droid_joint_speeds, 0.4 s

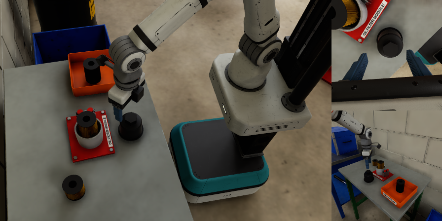R joints -20 22 101 -1 56 -118, 543 177 146, 1 -1 -100, -67 -75 0, 74. Torso joints 465. Camera 605 702 906, -19 -54 -82, -98 20 10

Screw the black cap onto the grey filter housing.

[-0.01, 0.02, 0.11, 0.01, -0.13, -0.02, 0.33, 0.000]
